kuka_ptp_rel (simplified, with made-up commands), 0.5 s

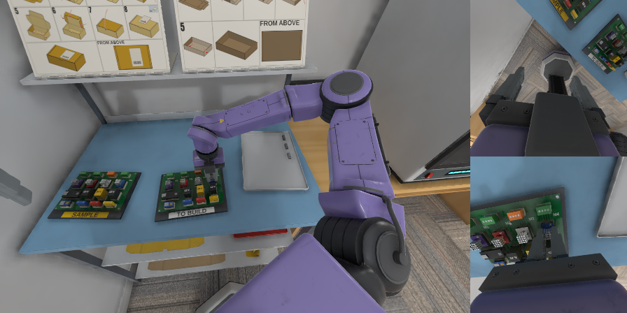R joints 122 45 51 111 83 82 58, 468 -194 51, 0 0 -100, -44 -90 0, 15. L joints 152 43 54 100 -8 -117 84, 441 210 309, 0 0 -100, 0 -100 0, 94. Torso joints 657. Base. Head -35 48. Camera 115 -46 571, 55 -39 -74, -58 -82 0

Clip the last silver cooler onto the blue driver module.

R: PTP_REL {A1 0.02, A2 -0.04, A3 0.00, A4 -0.17, A5 0.16, A6 0.15, A7 -0.23}
R: GRIP(29.7)
L: PTP_REL {A1 -0.05, A2 -0.05, A3 0.01, A4 -0.02, A5 -0.03, A6 0.04, A7 -0.01}
